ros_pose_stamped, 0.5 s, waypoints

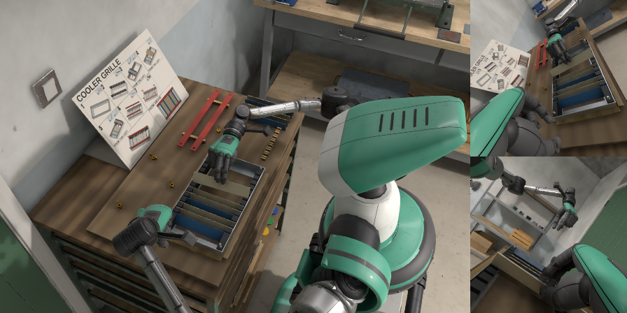R 463 -38 84, -6 66 -75, 0 75 66, 0, tips 15 41 124, 24 53 125, 6 53 125, -10 43 56, -22 42 50. L 471 257 200, 0 -6 -100, -33 94 -6, 12, tips 15 -28 124, 15 -66 126, 7 -44 74, -10 -40 66, -21 -39 60. Base. Camera 121 662 1080, 26 -60 -75, -91 -40 1
right_pose: {position: {x: 0.4633, y: -0.0378, z: 0.0843}, orientation: {x: 0.011, y: -0.934, z: -0.355, w: 0.028}}
right_gripper: {position: 0.0000}
right_thumb: {thumb_x: 0.0149, thumb_y: 0.0410, thumb_z: 0.1240}
right_index: {index_x: 0.0237, index_y: 0.0532, index_z: 0.1248}
right_middle: {middle_x: 0.0060, middle_y: 0.0529, middle_z: 0.1253}
right_ring: {ring_x: -0.0100, ring_y: 0.0430, ring_z: 0.0559}
right_little: {little_x: -0.0218, little_y: 0.0418, little_z: 0.0505}
left_pose: {position: {x: 0.4706, y: 0.2568, z: 0.2003}, orientation: {x: 0.168, y: -0.985, z: 0.029, w: 0.004}}
left_gripper: {position: 0.0122}
left_thumb: {thumb_x: 0.0151, thumb_y: -0.0276, thumb_z: 0.1242}
left_index: {index_x: 0.0150, index_y: -0.0662, index_z: 0.1255}
left_middle: {middle_x: 0.0066, middle_y: -0.0436, middle_z: 0.0742}
left_ring: {ring_x: -0.0099, ring_y: -0.0405, ring_z: 0.0656}
left_little: {little_x: -0.0214, little_y: -0.0393, little_z: 0.0597}
base: {forward: 0.0000, left: 0.0000, turn_left: 0.000}

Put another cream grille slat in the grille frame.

right_pose: {position: {x: 0.4661, y: -0.0318, z: 0.0742}, orientation: {x: 0.011, y: -0.935, z: -0.354, w: 0.019}}
right_thumb: {thumb_x: 0.0161, thumb_y: 0.0559, thumb_z: 0.1185}
right_index: {index_x: 0.0222, index_y: 0.0464, index_z: 0.1227}
right_middle: {middle_x: 0.0054, middle_y: 0.0450, middle_z: 0.1213}
right_ring: {ring_x: -0.0101, ring_y: 0.0432, ring_z: 0.0558}
right_little: {little_x: -0.0214, little_y: 0.0418, little_z: 0.0504}
left_pose: {position: {x: 0.4708, y: 0.2569, z: 0.2002}, orientation: {x: 0.168, y: -0.985, z: 0.029, w: 0.004}}
left_gripper: {position: 0.0123}
left_thumb: {thumb_x: 0.0153, thumb_y: -0.0272, thumb_z: 0.1242}
left_index: {index_x: 0.0148, index_y: -0.0659, index_z: 0.1255}
left_middle: {middle_x: 0.0066, middle_y: -0.0439, middle_z: 0.0738}
left_ring: {ring_x: -0.0099, ring_y: -0.0406, ring_z: 0.0656}
left_little: {little_x: -0.0212, little_y: -0.0393, little_z: 0.0598}
base: {forward: 0.0001, left: 0.0001, turn_left: 0.000}
